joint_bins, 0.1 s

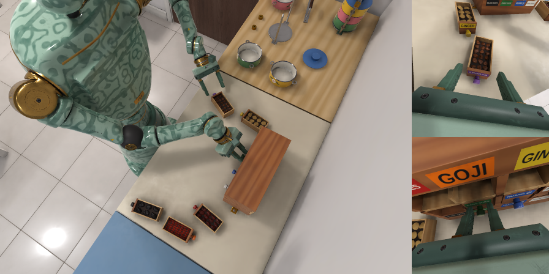R joints 40 -11 -41 62 3 -73 68, 611 25 85, 71 0 -70, 0 -100 0, 28. L joints -22 55 -19 125 21 -30 34, 353 249 64, 69 -38 -62, -48 -88 0, 72. Torso joints 386. Base. Camera 656 -298 1090, -20 30 -93, 86 51 -2

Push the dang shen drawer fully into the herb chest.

128 128 128 128 128 128 128 64 128 128 128 128 128 128 128 166 128 128 128 128
